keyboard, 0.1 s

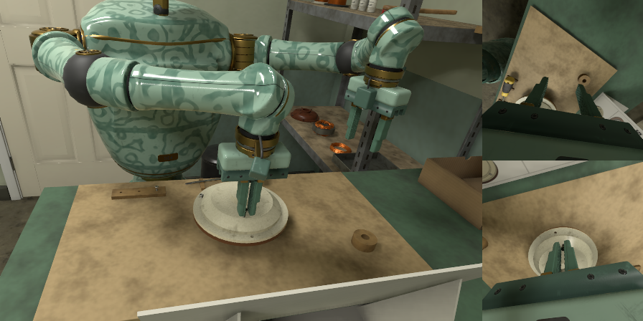R 42 352 464, -1 100 1, -97 -1 -25, 8. L 282 269 619, 0 100 1, 55 0 -84, 55. Base. Camera 471, 4 48 87, 100 -9 0

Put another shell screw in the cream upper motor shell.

R> d3 f4 s2 x8
